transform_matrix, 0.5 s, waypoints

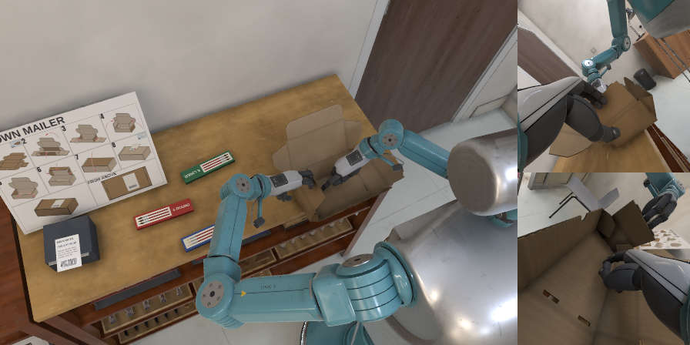R 442 -9 810, 15 5 -99, -1 100 5, 0, tips 33 78 95, 29 110 121, 5 40 64. L 411 157 900, 2 -46 -89, -3 89 -46, 53, tips 15 -13 124, 21 -81 125, 4 -81 126. Base. Camera -40 516 1964, 45 -23 -87, -40 -91 3
right matrix: -0.988 -0.010 0.154 0.442 -0.002 0.999 0.051 -0.009 -0.154 0.050 -0.987 0.810; gripper: 0.000; thumb: 0.033 0.078 0.095; index: 0.029 0.110 0.121; middle: 0.005 0.040 0.064
left matrix: -0.999 -0.027 0.019 0.411 -0.032 0.889 -0.457 0.157 -0.005 -0.458 -0.889 0.900; gripper: 0.053; thumb: 0.015 -0.013 0.124; index: 0.021 -0.081 0.125; middle: 0.004 -0.081 0.126
base: 0.000 0.000 0.000

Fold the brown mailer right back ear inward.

right matrix: -0.988 -0.012 0.154 0.442 -0.012 1.000 0.001 -0.015 -0.154 -0.001 -0.988 0.799; index: 0.029 0.093 0.126; middle: 0.005 0.040 0.065
left matrix: -0.998 -0.056 0.004 0.405 -0.056 0.991 -0.117 0.169 0.003 -0.117 -0.993 0.964; gripper: 0.054; middle: 0.005 -0.081 0.125
